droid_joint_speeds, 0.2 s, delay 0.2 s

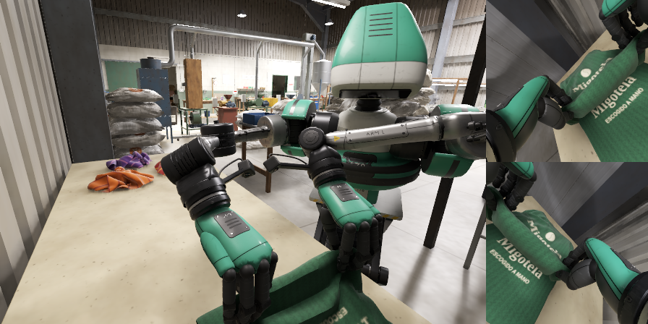R joints 94 34 -79 67 114 -60 -48, 641 -83 989, 10 15 -98, 31 93 18, 1, tips 23 29 123, 21 48 125, 5 44 124, -13 47 122, -28 49 110. L joints 118 9 -105 99 73 -108 126, 491 15 990, 9 16 -98, -71 -68 -18, 3, tips 11 -28 123, 21 -46 124, 4 -47 125, -13 -48 122, -28 -49 109. Torso joints 226. Base. Camera 867 22 1268, -84 -46 -29, -48 88 1

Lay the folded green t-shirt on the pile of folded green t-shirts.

[-0.15, 0.23, 0.02, 0.23, -0.02, 0.07, -0.06, 1.00, 0.000, 0.000, 0.000, 0.000, 0.000, 0.000, 0.000, 0.000, 0.000, 0.000, 0.000, 0.000, 0.000, 0.000, 0.000, -0.14, -0.20, -0.01, -0.07, -0.01, -0.02, 0.17, 1.00, 0.000, 0.000, 0.000, 0.000, 0.000, 0.000, 0.000, 0.000, 0.000, 0.000, 0.000, 0.000, 0.000, 0.000, 0.000, -0.001, 0.000, 0.000, 0.00]
